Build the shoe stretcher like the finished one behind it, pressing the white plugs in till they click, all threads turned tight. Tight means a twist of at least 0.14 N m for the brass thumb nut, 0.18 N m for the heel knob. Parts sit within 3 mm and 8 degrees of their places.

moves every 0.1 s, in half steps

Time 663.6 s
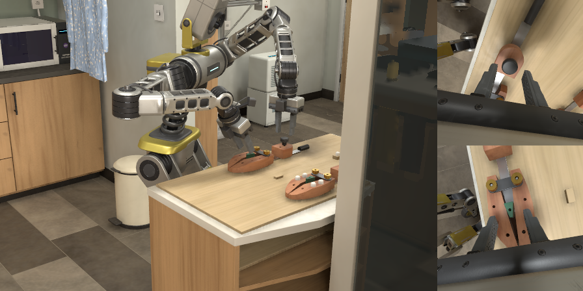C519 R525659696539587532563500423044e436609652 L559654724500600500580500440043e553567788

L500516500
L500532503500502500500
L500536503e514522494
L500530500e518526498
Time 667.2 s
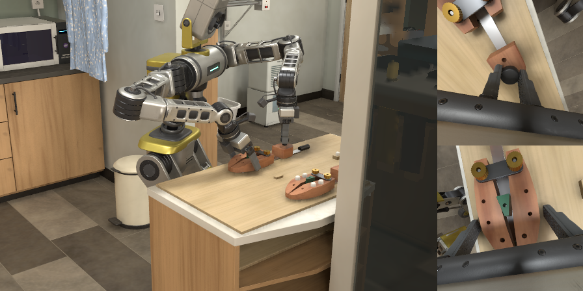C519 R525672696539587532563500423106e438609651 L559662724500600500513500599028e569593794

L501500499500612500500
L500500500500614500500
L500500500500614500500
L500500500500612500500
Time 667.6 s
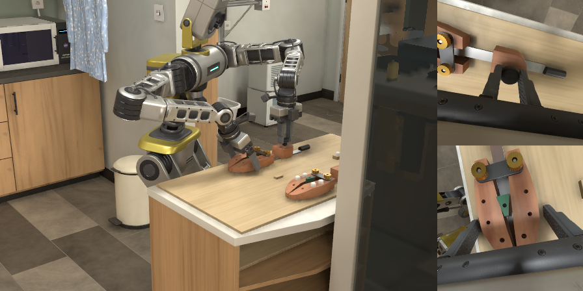C519 R525672696539587532563500423106e438609651 L559662724500600500583500556028e570597794

L499500499500604500500
L499500499500566500500
L499500499500526500500
hold
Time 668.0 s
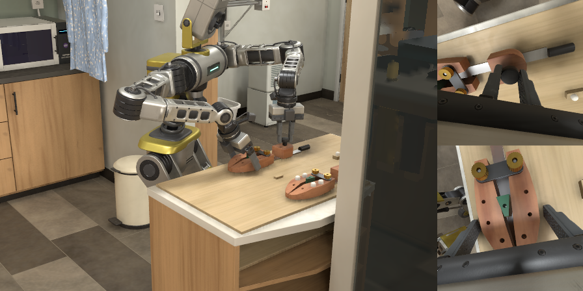C519 R525672696539587532563500423106e438609651 L559662724500600500598500519028e570598794

hold
R499500499500498500477 L499500499500452500510e497488497
L499500499500402500500
L500500500500384500500
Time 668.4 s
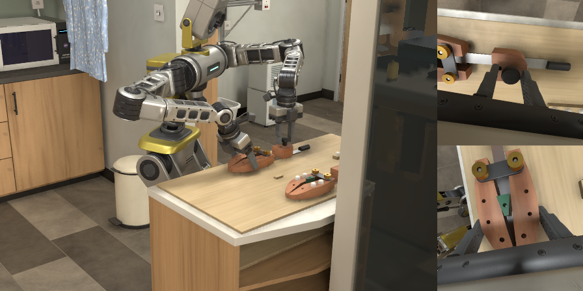C519 R525671695538587532564500423086e438609651 L559662724500600500586500552038e570597794

L501500501500384500500
L501500501500384500500
L500500500500382500500
R500500500500500500507 L500500500500382500500e496482499
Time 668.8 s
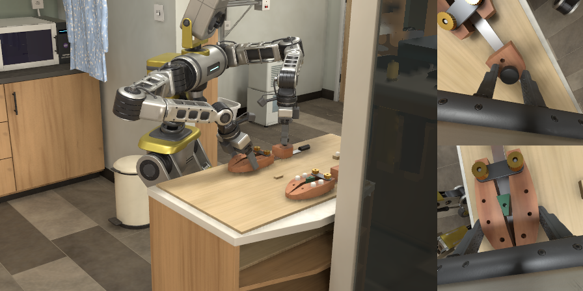C519 R525671695538587532564500423086e438609651 L559662724500600500505500600038e570595794

L501500499500384500500
L501500499500384500500
L500500500500382500500
L500500500500382500500e493480499
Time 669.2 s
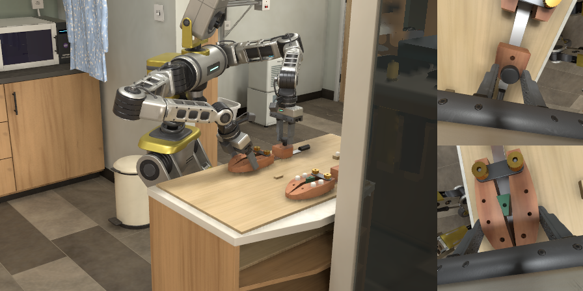C519 R525671695538587532564500423086e438609651 L559662724500600500435500576038e569591793

L500498500500384500500
L500498500500384500500
L500500500499384499500
L500500500499382499500
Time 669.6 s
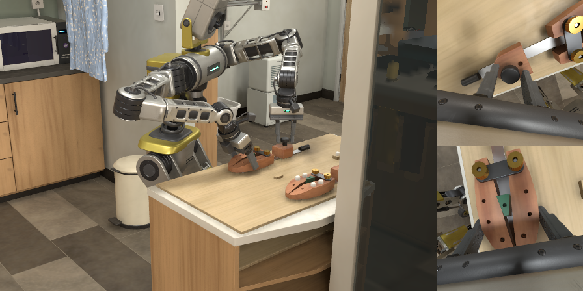C519 R525671695538587532564500423086e438609651 L559662724501600500401501489038e567587792

L500500500500382500500
L500500500500384500500e487476493
L500500500500384500500
L500500500500384500500
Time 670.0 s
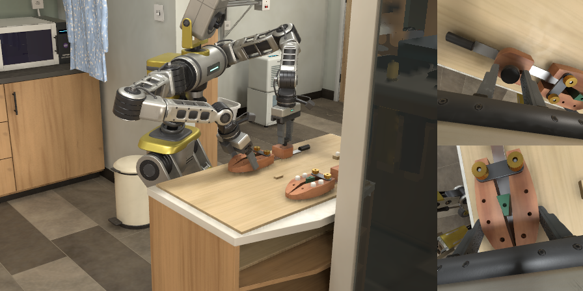C519 R525671695538587532564500423086e438609651 L559662724500600500445501417038e565583791

L500500500499382501500
L500500500499382501500
L501500501500384500500e480472489
L500500500500384500500
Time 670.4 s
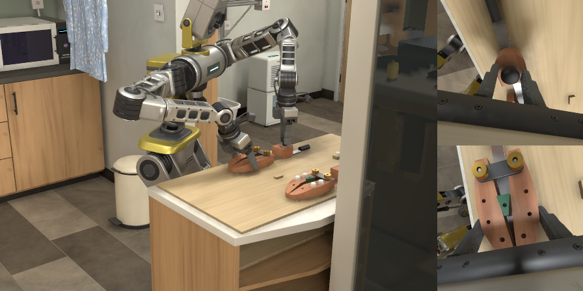C519 R525671695538587532564500423086e438609651 L559662724500600500517500402038e561578789

L500500500500384500500
L500500500501384501500
L500498500500390500500
L500500500500430500500
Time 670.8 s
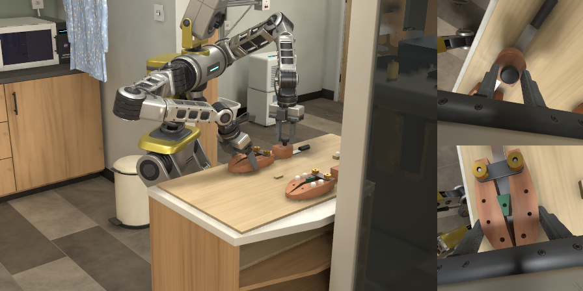C519 R525671695538587532564500423086e438609651 L559662724500600500589500454038e556572787

hold
L500500500
hold
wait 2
L500500500500548500462
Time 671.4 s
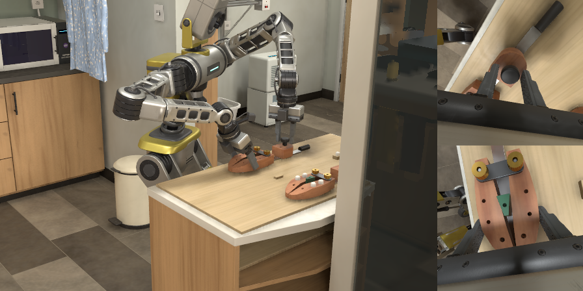C519 R525671695538587532564500423086e438609651 L559662724500600500591500457038e556572786

L500500500500596500500
L500500500500614500500
L500500500500616500500
L500500500500618500500
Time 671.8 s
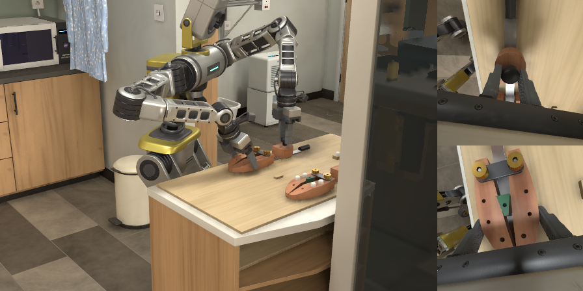C519 R525671695538587532564500423086e438609651 L559662724500600501535500406028e561577789

L501500501500616500500
L501500501500616500500
L501500501500616500500
L501500501500616500500e511518506
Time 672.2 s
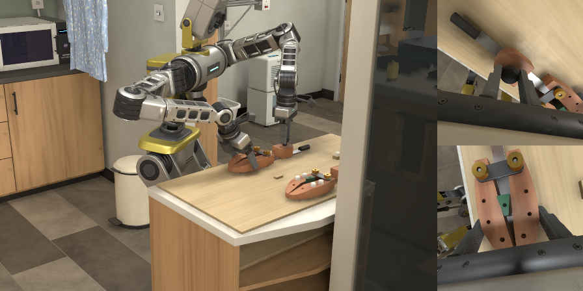C519 R525671695538587532564500423086e438609651 L559662724500600500461500408028e565582791

L501500501500618500500
L500500500500618500500
L500500500500616500500
L500500500500616500500
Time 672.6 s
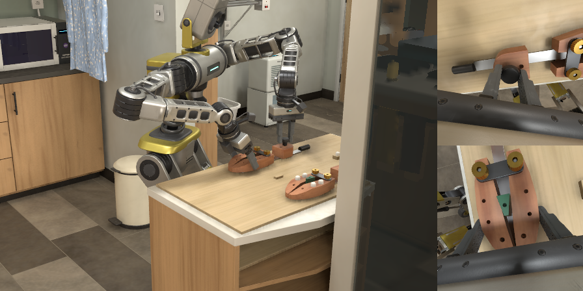C519 R525671695538587532564500423086e438609651 L559662724500600500402500481028e567587792

L501500501500616500500
L501500501500616500500
L501500501500618500500e504512501
L501500501500618500500
